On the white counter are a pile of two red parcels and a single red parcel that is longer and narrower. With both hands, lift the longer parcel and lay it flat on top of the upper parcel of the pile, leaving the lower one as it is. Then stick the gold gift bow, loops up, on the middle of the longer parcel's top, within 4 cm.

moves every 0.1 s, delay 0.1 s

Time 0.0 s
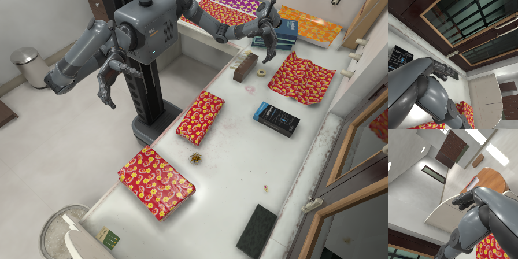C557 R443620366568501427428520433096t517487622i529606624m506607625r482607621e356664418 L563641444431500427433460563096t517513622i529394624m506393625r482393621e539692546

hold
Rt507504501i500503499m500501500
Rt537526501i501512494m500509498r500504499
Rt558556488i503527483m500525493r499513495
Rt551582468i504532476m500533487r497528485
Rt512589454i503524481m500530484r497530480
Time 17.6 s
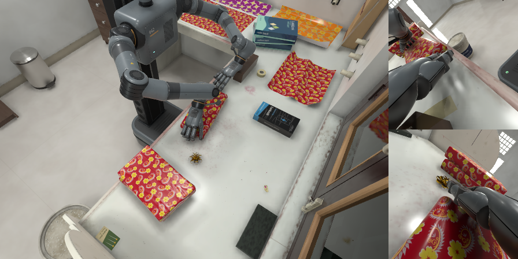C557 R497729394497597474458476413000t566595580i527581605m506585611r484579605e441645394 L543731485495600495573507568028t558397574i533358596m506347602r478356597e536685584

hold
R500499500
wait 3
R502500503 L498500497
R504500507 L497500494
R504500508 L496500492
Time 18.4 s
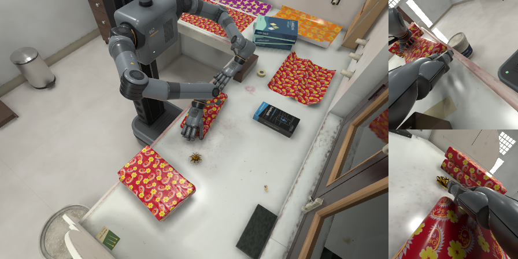C557 R497729395497597474458476413000t566595580i527581605m506585611r484579605e441645394 L542731484495600495573507568028t558397574i533358596m506347602r478356597e536685584

R503500506 L497500493m500499499
R503500505 L497500495m500498498
R502500504 L497499496m500498497r500499499
Ri499494499 Lm500498497r500498498
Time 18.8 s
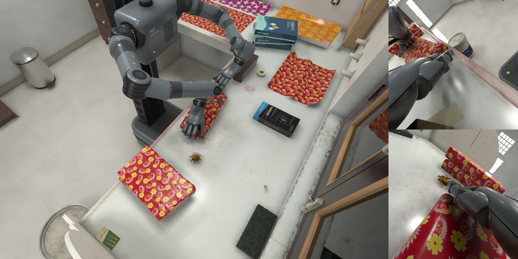C557 R498729397497597474458475413000t566595580i528585605m506585611r484579605e443646395 L542731482495600495573507568026t558397574i533358596m506350605r478357598e536686582

R501501503i499493499 L498500497
Ri499492498 Lm500495494r500497496
Ri499491498 Lm500493492r500496496
R501500503i499490498 Lr500496495
R502500504i499489498 L498499496m500492491r500496495
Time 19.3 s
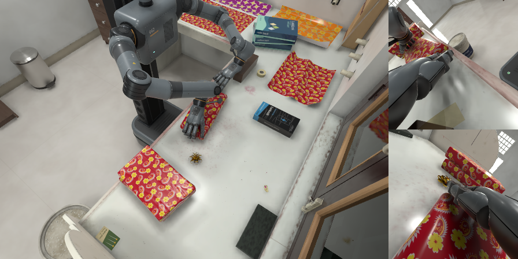C557 R498729397497597474457476413000t566595580i528586605m506585611r484579605e443646395 L542731482495600495573507568026t558397574i533358596m506351605r478358599e536686582

R502499505i499488498e507496503 L497498494
R502494505i499487497e506489503 L497493494m500492491
R502488504e503487502 L496487494m500491489r499495493
R500481499500498500500i499487496e494484499 L492479491500498500500m500491489
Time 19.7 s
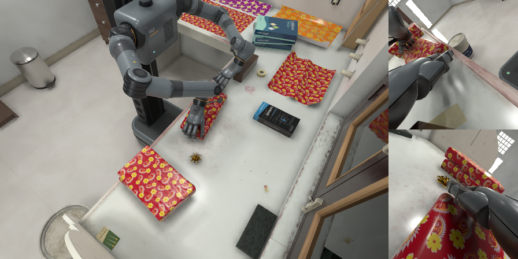C557 R498728397497597474457476413000t566595580i528585606m506585611r484580605e444644396 L541730481495600495573507568026t558397574i533358596m506351606r479359601e536686581

R498476493500496500500i499487496r500499500 L486472487500497500500m500490488r499493491
R494473484500495500500i499486496 L478470481500495500500m500490488
R491472476499494500500i499486495 L472472474499494501500m500489487r499493490
R490472472499493500500i499486495r500499500 L467472470499493501500m500488486r499493490
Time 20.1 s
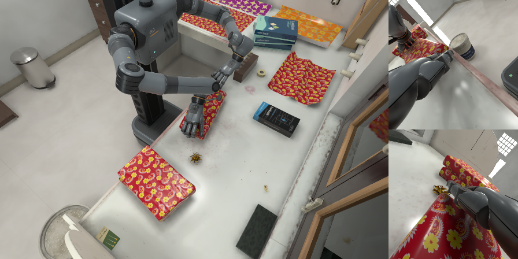C557 R497719392498597475460476411000t566595580i527584606m506585611r484579606e437636394 L537721478496600496571506570026t558397574i533358596m506351606r478359601e538684580

R490472470499493500500i499485495 L466471468499493501500m500488485r499493489
R490473470499492500500i499485495 L466471467499493501500r499493489
R489476471499492501500i499485494 L466472467499493500500m500486480r499493489
R488479470499492501500r500499500 L463478466498492500500m500486479r499493488
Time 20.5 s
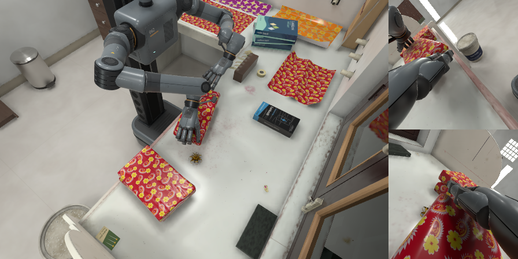C557 R492708376501597475468477408000t566595580i527584605m506585611r484579606e421629393 L524710466496600496564506576027t558397574i533358596m506350605r478357599e541684571

R488483469499492500500i499484494 L464482464498492501500m500486479r499493487
R488486469499492500500 L464482463499492501500r499492486
R488489470499492500500i499483493 L464485462499492501500m500489483r499492485
R489493470499491500500 L464489462499492501500m500489482r499495490
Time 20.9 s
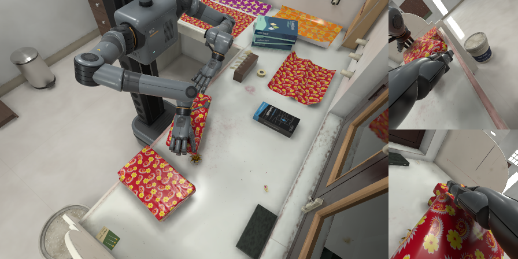C557 R486701360503597476477477405000t566595580i527584605m506585611r484579606e407627394 L509703453497600495557506582028t558397574i533358596m506347602r478355594e544685556

R489494470498491500500 L463494462498491501500r499495490
R489496471498491501500i499482493 L464495461498491500500
R488498472498492501500 L465495461499491501500r499495494
R488499472498492500500i499482492 L465495460499491501500m500490484r500495495
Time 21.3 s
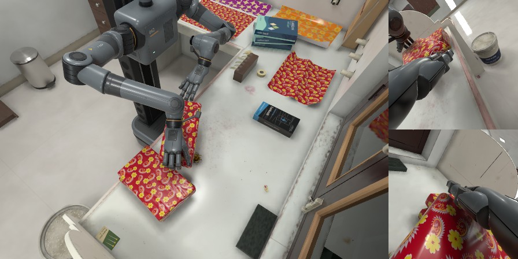C557 R480699344505597476487477404000t566595580i527583605m506585611r484579606e397627396 L494701439497600495548506587028t558397574i533358596m506347602r478354589e542686539

R489501473499492499500 L466496461499491500500m500489483r500495496
R490500473499491500500 L466496461499491500500m500490483r500495496
R490499473498491500500i498481492 L466497460499491501500m500489482r500495496
R488499473498492500500 L467497460499491501500m500489481r500495495e482481458
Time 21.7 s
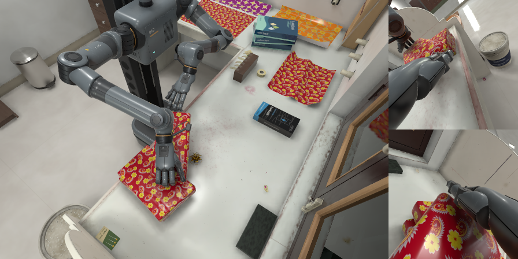C557 R475699328508597477497478403000t566595580i527583605m506585611r484579606e393628397 L478701424498600494539506592028t558397574i533358596m506348603r478355593e535685520

R488499473498492499500 L467497460499491501500m500487480r499495495e481477459
R489499474498492499500 L468496460499491501500m500486479
R489500475498492500500i498481492 L470496461499492501500m500485478r499495495
R489500476498493500500i498480491 L472496462499492501500m500487483e469485467
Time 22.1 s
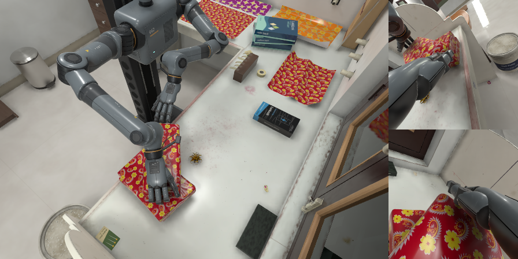C557 R469698314510597478507477403000t566595580i527583605m506585611r484579606e392629397 L463701409498600494530506595027t558397574i533358596m506349601r478357597e526679503

R490501479498493500500r500501500 L475497465499492501500m500485478r500495495e474476470
R491505483498494500500 L481501469499493500500m500487484e481471476
R492510487498495500500 L484508473498493500500m500485479e483473480
R494515492i498479491 L492512479m500488484r499493492e489478487
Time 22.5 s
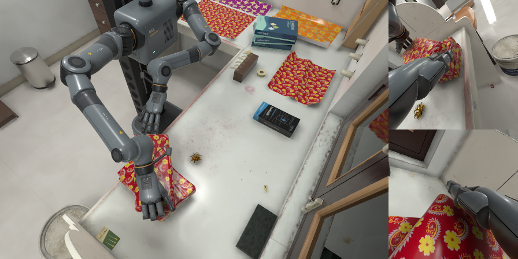C557 R465699302512597479515477404000t566595580i527583605m506585611r484579606e395631395 L451702396499600494523506597027t558397574i533357596m506349601r478357598e515670491

R497516497498497499500 L497512485499495501500m500487481r499493491e492485492
R498515502 L503510490m500487481r499492490e496491496
R499512505 L505507492m500487483e498495498
R499508506 L507504493m500486481e499497499
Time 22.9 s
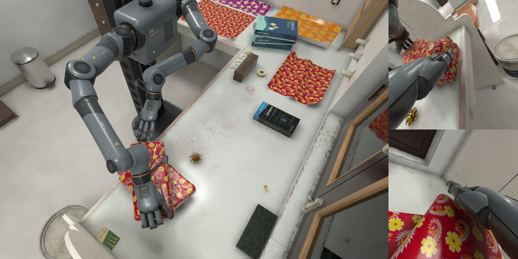C557 R464705298513597479518477404000t566595580i527582605m506585611r484579606e397634394 L446708392500600493520507598028t558397574i533357596m506348601r478357598e512663487

hold
R498506505r500499500 Lm500490485
Ri498479491 L509499492m500491486
Lm500490485
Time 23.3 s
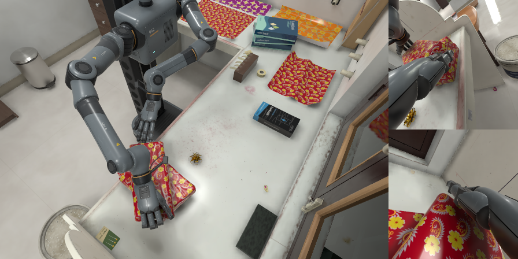C557 R464706298514597478518476405000t566595580i527582604m506585611r484580606e397635394 L445710392500600491521509597029t558397574i533357596m506346600r478355596e512663488

Lm500491487e499483496
Le500469495
Lm500491486e497462493
Le495462494
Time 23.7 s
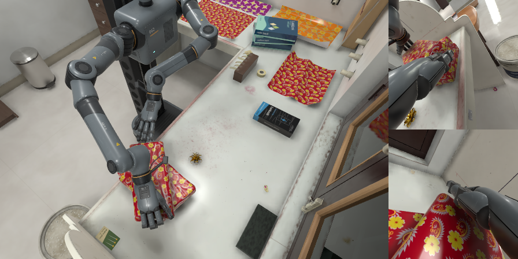C557 R464706298514597478518476405000t566595580i527582604m506585611r484579606e397635394 L446710392500600491521509597029t558397574i533357596m506346600r478355596e513657487

Ri498479491e497498501 Lm500492487e491463496
L508498492e489464496
Lm500492488e485463496
R499505501i498479491 L508498495m500493489
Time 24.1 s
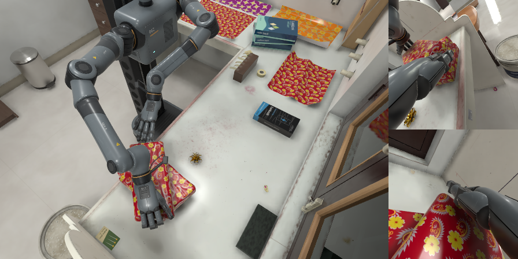C557 R464706298514597478518476405000t566595580i527582604m506585611r484579606e398634394 L446710392500600491520509597029t558397574i533357596m506346600r478354596e511641485

R500505495 L507497500e498487501
R501501489 L506497506m500492487e501486503
R502494485 L503496513e504488504
R501479488i499491495 L499495521m500493488r500499496e509489507
